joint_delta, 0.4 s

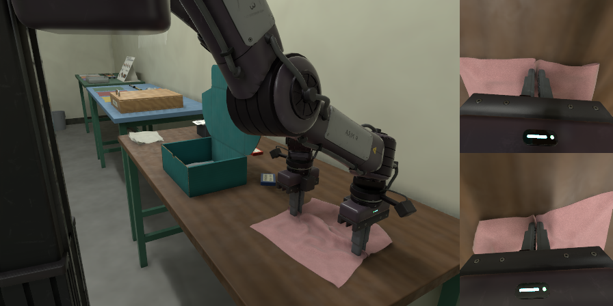R joints 28 -1 -24 40 -23 -64 -59, 523 -92 14, 0 0 -100, -98 -20 0, 3. L joints 56 11 -104 47 -52 -12 49, 482 104 14, 0 0 -100, 98 22 0, 6. Torso joints 944. Base. Camera 51 -548 446, 32 89 -33, 94 -34 0

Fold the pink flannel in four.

R482507510549482470512502 L512526507551490484511494 B500500500
